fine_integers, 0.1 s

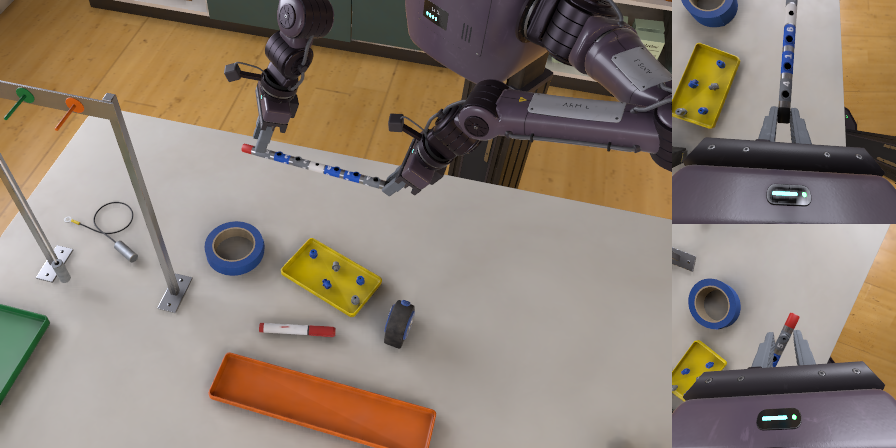R 497 -139 132, 28 -16 -95, -53 -85 -1, 27. L 372 101 108, 23 -46 -86, -89 -46 1, 17. Base. Camera 1029 683 1086, -41 -47 -78, -75 67 0
49720,-13890,13188,29022,-8397,4922,2682,37167,10078,10843,23798,-14378,6434,1728,0,0,0

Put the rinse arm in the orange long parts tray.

49684,-13949,13210,30365,-4239,5107,2682,37155,10083,10885,23760,-14351,6504,18,7,1,1
